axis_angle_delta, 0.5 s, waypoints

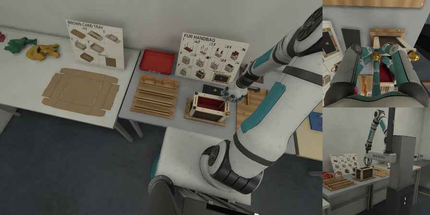R 484 -98 153, 0 0 -100, -62 78 0, 28, tips 0 -22 147, 21 -7 146, 13 18 147, -12 18 147, -21 -7 147. Base. Camera -1 200 938, 38 9 -92, 24 -97 0

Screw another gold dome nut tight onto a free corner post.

position: 0.0 0.1 0.1; rotation: -0.02 -0.11 -0.99 0.2; gripper: 0.3; thumb: 0.0 0.6 0.0; index: -0.7 0.2 0.0; middle: -0.5 -0.8 0.0; ring: 0.5 -0.7 -0.1; little: 1.0 0.3 0.0
